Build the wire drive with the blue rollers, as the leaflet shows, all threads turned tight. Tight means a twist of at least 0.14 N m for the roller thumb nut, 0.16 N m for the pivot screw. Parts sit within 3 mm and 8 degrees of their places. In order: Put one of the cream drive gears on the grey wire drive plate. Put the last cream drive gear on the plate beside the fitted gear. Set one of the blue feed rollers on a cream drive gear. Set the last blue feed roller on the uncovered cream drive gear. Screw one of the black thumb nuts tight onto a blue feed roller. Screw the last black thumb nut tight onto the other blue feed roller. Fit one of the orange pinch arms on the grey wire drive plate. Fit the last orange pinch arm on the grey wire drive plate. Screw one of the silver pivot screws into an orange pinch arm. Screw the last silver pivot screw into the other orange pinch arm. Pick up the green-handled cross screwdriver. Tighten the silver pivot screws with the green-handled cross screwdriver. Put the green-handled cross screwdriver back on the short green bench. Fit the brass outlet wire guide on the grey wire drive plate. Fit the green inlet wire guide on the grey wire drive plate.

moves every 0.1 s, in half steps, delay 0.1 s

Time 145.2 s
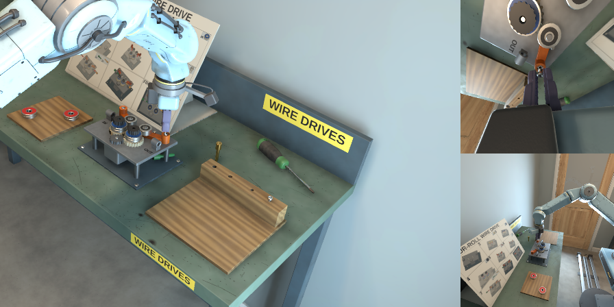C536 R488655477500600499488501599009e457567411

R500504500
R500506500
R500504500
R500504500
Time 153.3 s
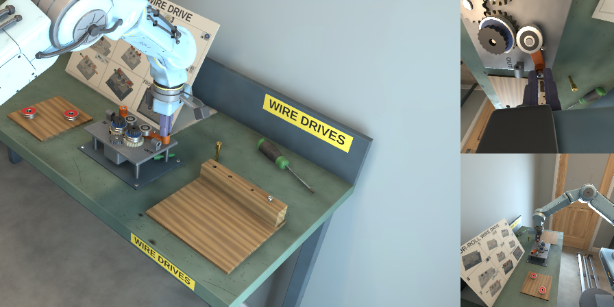C536 R487658477501600499536501593009e455567414

R498500500500560500500
R496500501500586500500
R496502503500604500500
R498502502498612498500
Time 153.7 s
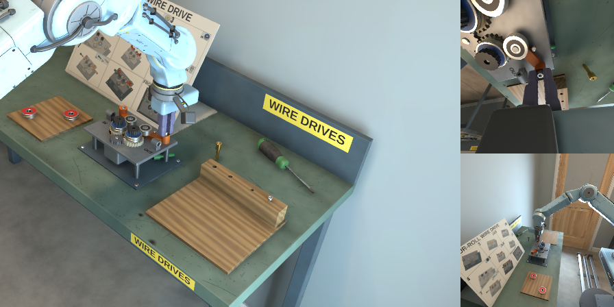C536 R487658477500600500576500565009e453566416

R498502502498614498500
R498502502498616498500
R500502502500616500500
R502502502498618500500
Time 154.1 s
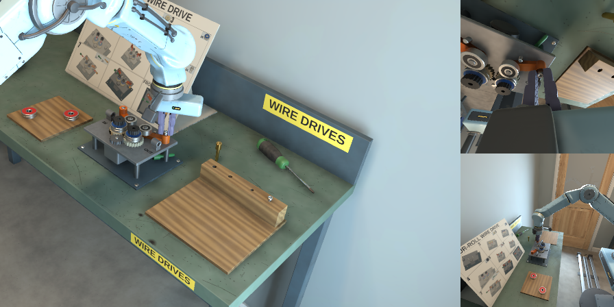C536 R487658478500600500599500484009e447565421

R502502502498618500500
R504502501498620498500
R504502499498620498500
R504502499498620500500
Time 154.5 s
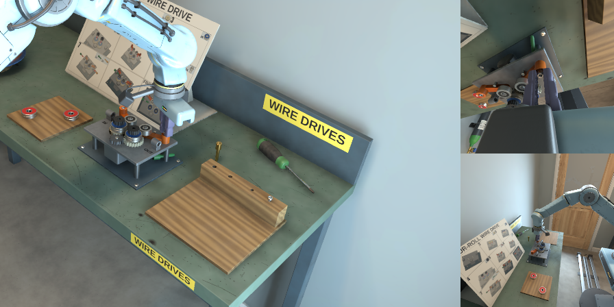C536 R488658479500600500550500414009e441566426

R504504497498618500500
R506504497498620498500
R505504495498620498500
R503504495500620500500
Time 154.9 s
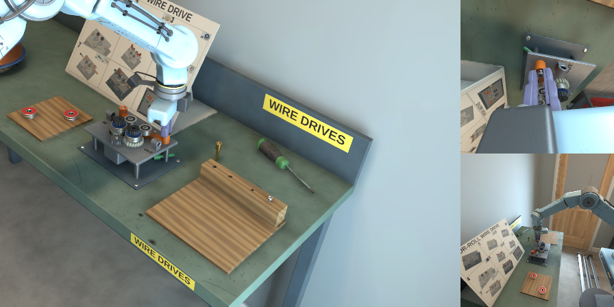C536 R489658479500600500475500403009e434568432

R503504493500620500500
R503504493498618498500
R502504491498618498500
R500504492500618498500
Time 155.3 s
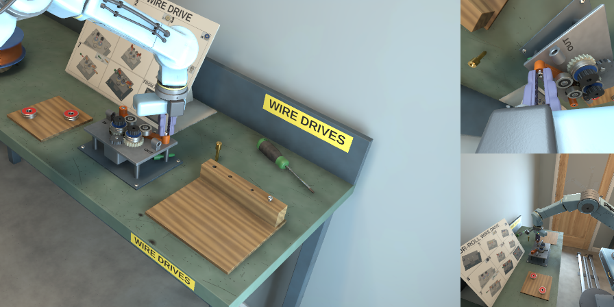C536 R489658478500600499405500469009e428572438

R500504492500618498500
R499504492498618498500
R499504492498618498500
R499504494500604498500
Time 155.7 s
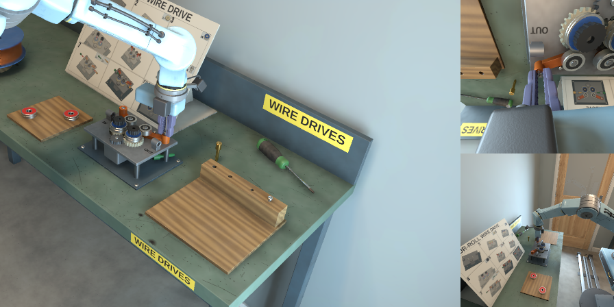C536 R489658477500600499416500554009e422576443

R499504494500582498500
R499504496498550498500
R501504496498520500500
hold
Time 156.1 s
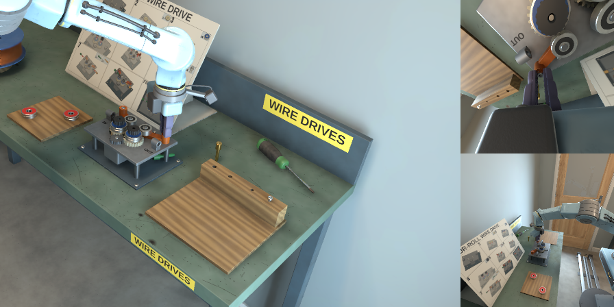C536 R488658477500600500454500589009e417581447

hold
R500500500500500500500
hold
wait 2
R502500500500498500510
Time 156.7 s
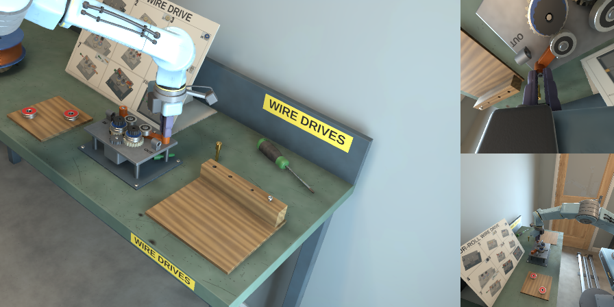C536 R488658477500600500455500589009e417581447

R500500500500500500508
R500500500500500500500
hold
R500500500500492500500
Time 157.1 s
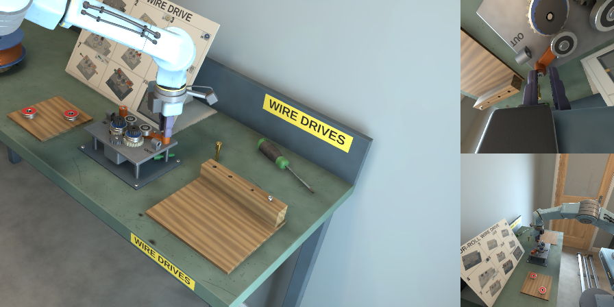C536 R488658477500600500454500589018e417581447

R504500497498468500500
R507500495498438500500
R509500496500410500500
R507500503500394502500
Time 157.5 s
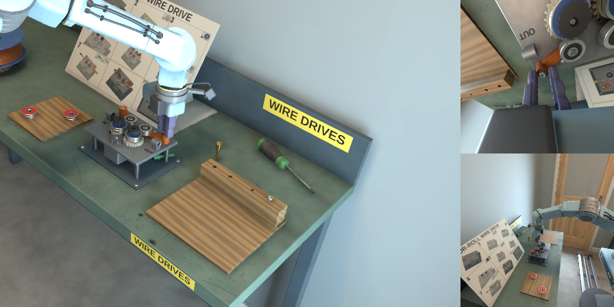C536 R489658476500600499434501575018e419579445

R503500507500386502500
R502500510500384502500
R500500508500384502500
R500500508500384502500
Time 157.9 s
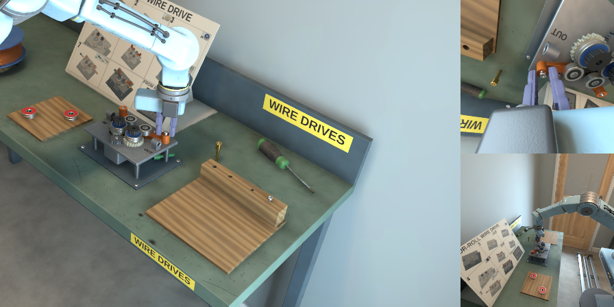C536 R490658478500600499400500491018e426574440

R498500509500386502500
R495500507500386502500
R493500505500384502500
R493500503500386502500
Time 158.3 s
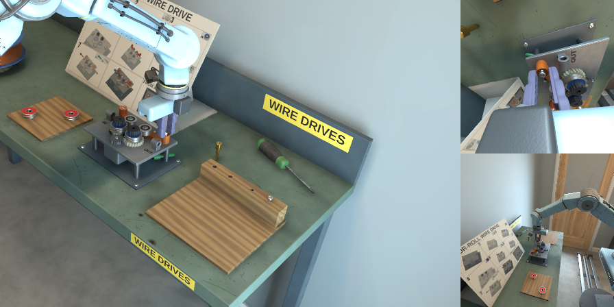C536 R489658479500600499442499419018e432571435

R493500503500384502500
R492500501500384500500
R492500500500384500500
R491500498500386502500
